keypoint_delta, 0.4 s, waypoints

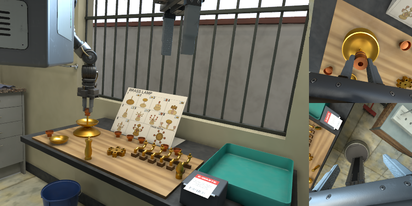R 37 -29 427, 0 100 0, 23 0 -97, 110. L -348 287 1202, 0 100 0, 93 0 -37, 30. Camera 437, 1 18 98, 100 -8 0

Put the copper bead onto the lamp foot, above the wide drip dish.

R500500500 L500545501472501510528501488
